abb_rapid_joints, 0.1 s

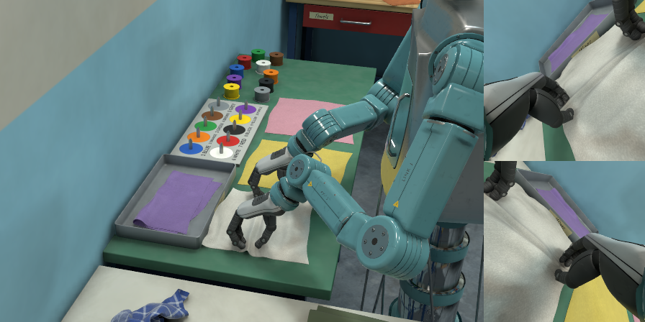R joints 20 13 -57 103 -14 -84 61, 396 -49 14, 1 -4 -100, 100 -5 1, 19, tips 16 36 121, 21 69 124, 4 70 124. L joints 21 33 -56 112 -1 -73 59, 406 142 14, 2 3 -100, -100 5 -2, 18, tips 16 -36 121, 21 -70 125, 4 -68 124. Torso joints 389. Base. Camera 228 1361 917, 15 -86 -49, -98 -18 2
T_ROB_R: MoveAbsJ [19.6,13.3,-57.4,103.4,-13.7,-83.8,60.8], vmax, fine, tool0;
T_ROB_R: g_MoveTo 18.7;
T_ROB_R: Set_thumb [16.2,35.7,121.3];
T_ROB_R: Set_index [20.6,69.2,124.3];
T_ROB_R: Set_middle [3.9,69.6,124.3];
T_ROB_L: MoveAbsJ [20.8,32.9,-56.1,111.7,-1.4,-73.0,59.2], vmax, fine, tool0;
T_ROB_L: g_MoveTo 18.4;
T_ROB_L: Set_thumb [16.1,-35.8,120.9];
T_ROB_L: Set_index [21.4,-70.3,124.7];
T_ROB_L: Set_middle [4.2,-68.1,123.9];
Set_torso [389.4];
Set_base [0.0,0.0,0.0];

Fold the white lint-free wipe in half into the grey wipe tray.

T_ROB_R: MoveAbsJ [19.4,13.3,-57.6,103.1,-13.5,-83.8,60.8], vmax, fine, tool0;
T_ROB_R: g_MoveTo 19.0;
T_ROB_R: Set_thumb [15.7,31.9,122.4];
T_ROB_R: Set_index [20.6,65.7,124.3];
T_ROB_R: Set_middle [3.9,67.8,124.3];
T_ROB_L: MoveAbsJ [20.7,32.9,-56.4,111.3,-1.0,-73.2,59.1], vmax, fine, tool0;
T_ROB_L: g_MoveTo 23.6;
T_ROB_L: Set_thumb [15.6,-26.1,123.5];
T_ROB_L: Set_index [21.4,-68.8,124.7];
T_ROB_L: Set_middle [4.2,-69.8,124.5];
Set_base [-0.2,-0.2,0.0];
